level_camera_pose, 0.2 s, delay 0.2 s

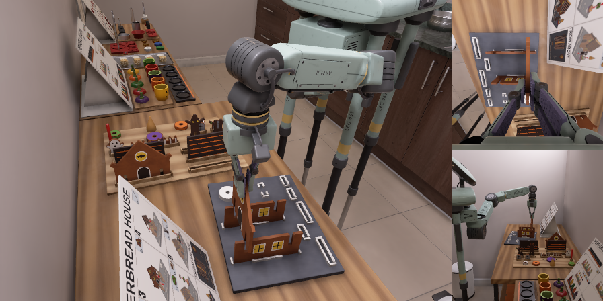R 50 421 469, 1 100 0, -98 0 -20, 7. Base. Camera 618, 2 59 81, 100 -3 0
R513605367501600500402500480007 B500500500

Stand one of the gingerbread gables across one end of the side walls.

R512613367500600500402500480008
